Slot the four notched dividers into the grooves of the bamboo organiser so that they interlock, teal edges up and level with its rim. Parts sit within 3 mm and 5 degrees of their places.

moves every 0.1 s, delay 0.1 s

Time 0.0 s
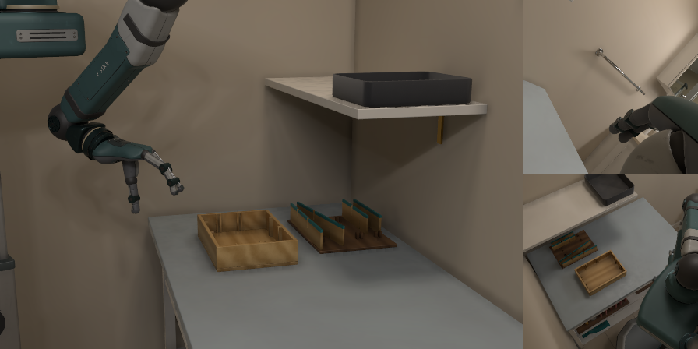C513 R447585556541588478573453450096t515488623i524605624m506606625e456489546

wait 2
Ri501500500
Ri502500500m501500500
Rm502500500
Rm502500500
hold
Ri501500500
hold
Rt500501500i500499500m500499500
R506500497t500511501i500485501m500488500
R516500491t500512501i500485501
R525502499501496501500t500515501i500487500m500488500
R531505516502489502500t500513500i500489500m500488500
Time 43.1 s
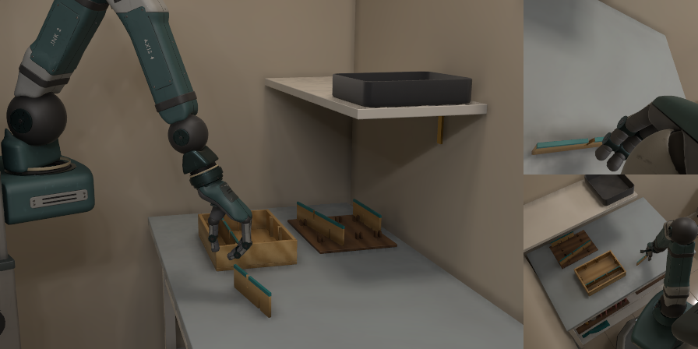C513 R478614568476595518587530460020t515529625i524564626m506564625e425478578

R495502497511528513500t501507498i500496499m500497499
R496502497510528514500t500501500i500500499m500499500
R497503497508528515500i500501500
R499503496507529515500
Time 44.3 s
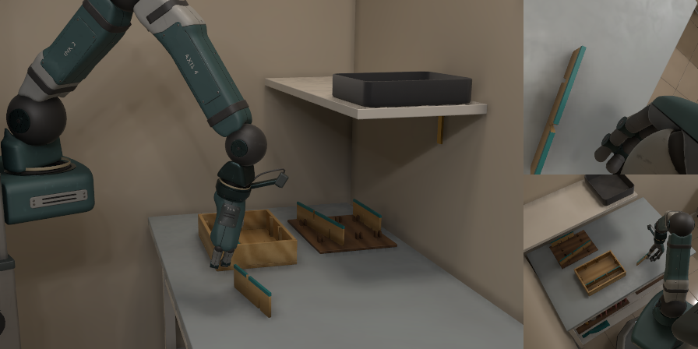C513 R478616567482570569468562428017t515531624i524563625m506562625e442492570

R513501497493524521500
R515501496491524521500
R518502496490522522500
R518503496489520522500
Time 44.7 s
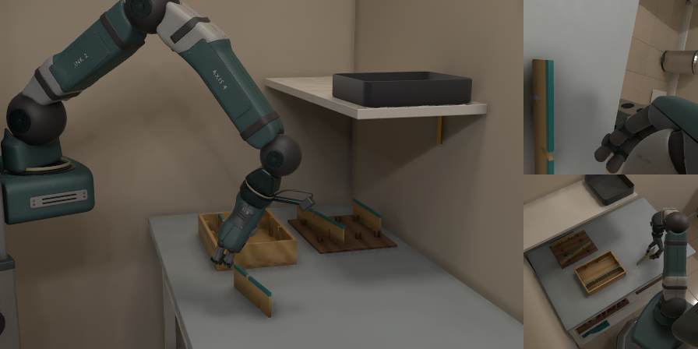C513 R484616565484573567429539441017t515531624i524563625m506562625e452504568

R517504497488518521500
R515506497488515518500
R512508497491511513500
R508510497494507509500
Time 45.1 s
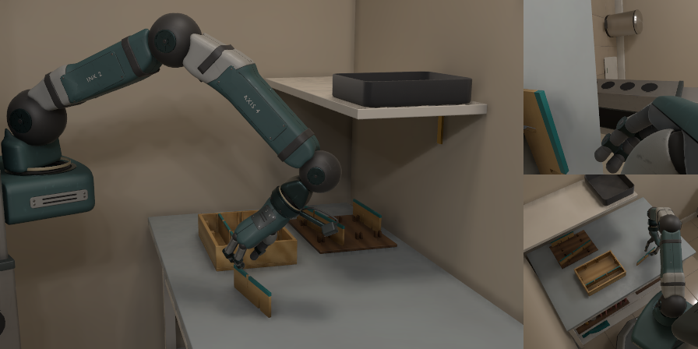C513 R491618564479578559410508457017t515531624i524563625m506562625e460519568

R504509498497504505500
R502507499
R500503500500500501500
R500501500500500500500
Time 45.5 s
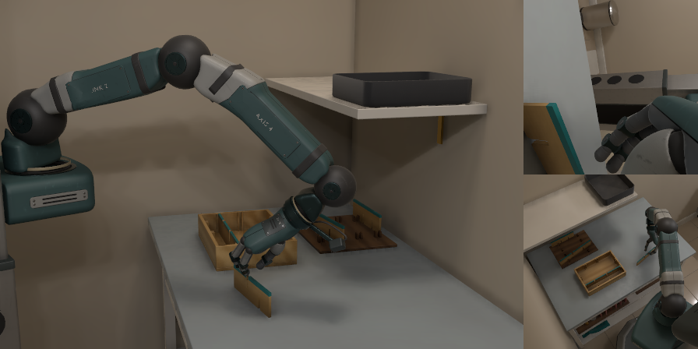C513 R493621563476579557408500461017t515531624i524563625m506562625e462524568

R500500500
hold
R499501500
R499507500
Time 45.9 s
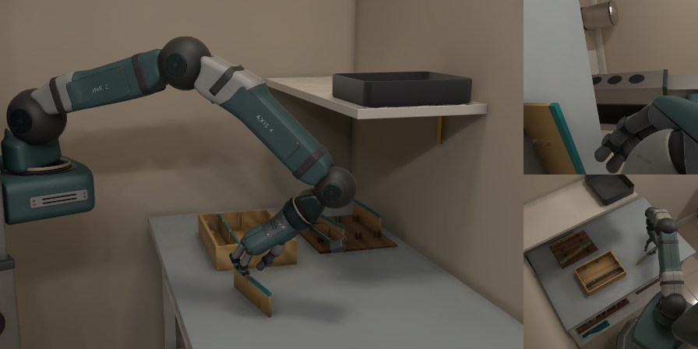C513 R493622563476579557408500461017t515531624i524563625m506562625e462524567

R499513500
R499516500
R499516500
R500512500
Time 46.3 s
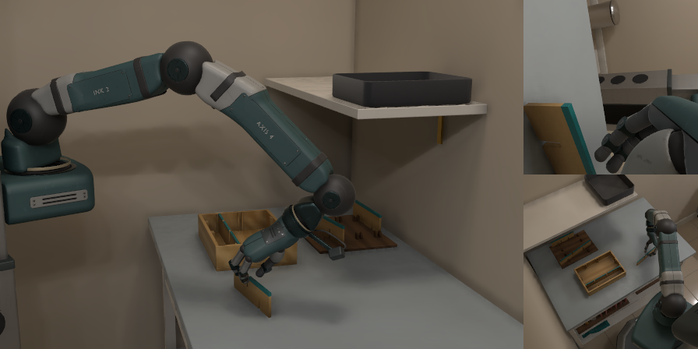C513 R492627563476579557408500461017t515531624i524563625m506562625e463528567

R500508500
hold
hold
Rt500506500i500495500m500495500
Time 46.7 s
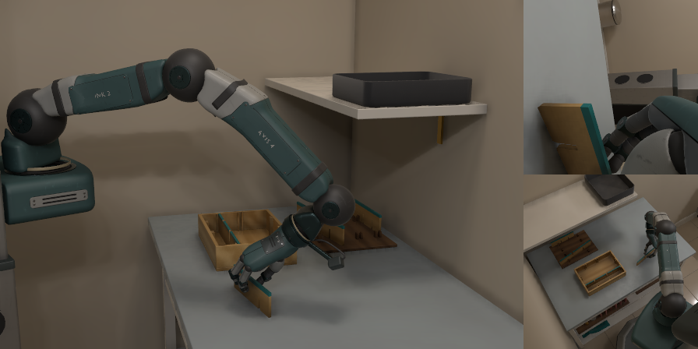C513 R492630563476579557408500461017t515531624i524563625m506562625e464530567

hold
Ri500495500m500495500
Rt500505500i500495500m500495500
Rt500505500i500495500m500495500
